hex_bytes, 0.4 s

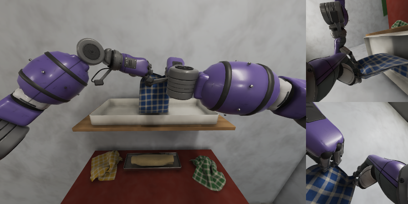R 71 47 473, 0 50 87, 15 -86 49, 0, tips 15 39 124, 26 48 125, 4 48 126, -13 47 122. L -32 47 473, 28 33 90, -96 0 30, 0, tips 15 -40 125, 25 -52 126, 5 -52 128, -13 -47 122. Base. Head 0 20. Camera 621, 0 34 94, 100 0 0

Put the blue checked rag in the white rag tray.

7BA63F78790C7E2805FFF8008008008008008008008008008008008009A57A37477ED883801FFF800800800800800800800800800800800800800800800800800
